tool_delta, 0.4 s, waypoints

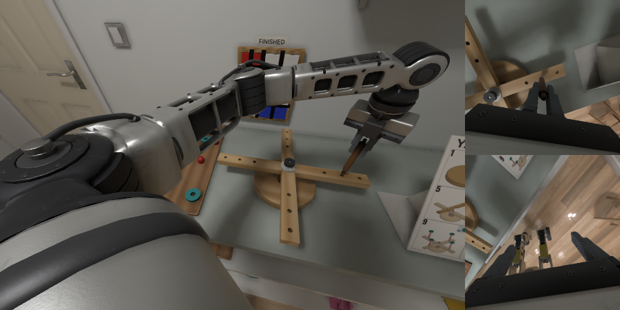R 361 205 -8, 0 100 0, 65 0 -76, 110. L 334 277 336, 12 98 13, 70 0 -71, 15. Base. Head 49 41. Camera 474, 0 66 75, 100 0 0

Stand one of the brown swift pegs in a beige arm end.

R499501500 L498501518500500498485 B500500500 E499500
